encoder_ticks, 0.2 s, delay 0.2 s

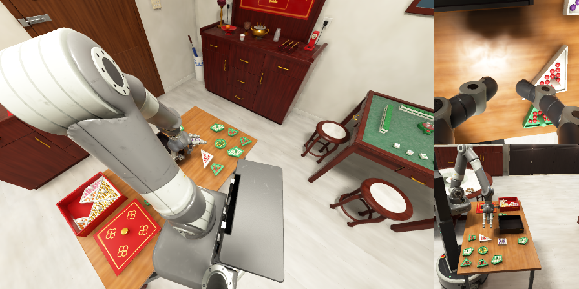R joints 1 14 -58 139 4 36 43, 239 -300 129, -5 -8 -100, -51 -85 10, 21, tips 0 -23 176, 30 125 157, 0 21 178, -30 125 157. Torso joints 751. Base. Head -76 53. Camera -42 85 812, 15 -58 -80, -97 -25 0
2054,2209,1389,3635,2098,2458,2533,21,0,-23,176,30,125,157,0,21,178,-30,125,157,751,0,0,2048,1187,2654

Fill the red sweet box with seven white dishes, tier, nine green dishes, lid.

2202,2297,1367,3590,2198,2494,2576,21,0,-23,176,30,125,157,0,21,178,-30,125,157,751,0,0,2048,1187,2654
